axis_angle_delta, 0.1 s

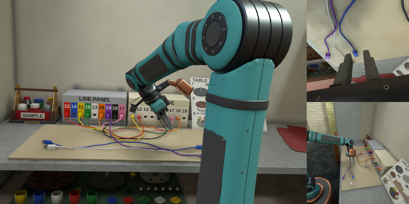R 580 -74 101, -1 -57 -82, 100 -3 1, 22. Camera -344 260 381, 94 -27 -19, -26 -96 6

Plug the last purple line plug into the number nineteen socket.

position: -4.9 -4.0 -0.9; rotation: 0.03 0.03 -1.00 12.5
